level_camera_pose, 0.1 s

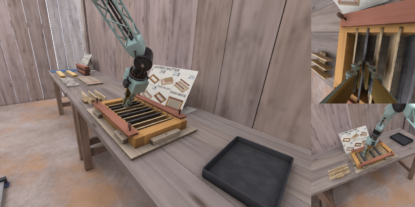R -170 333 899, -35 82 46, 50 57 -65, 6. Camera 388, 1 34 94, 100 -3 0
R457583475465582546550557435006

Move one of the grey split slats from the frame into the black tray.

R458583475465582545550557435000
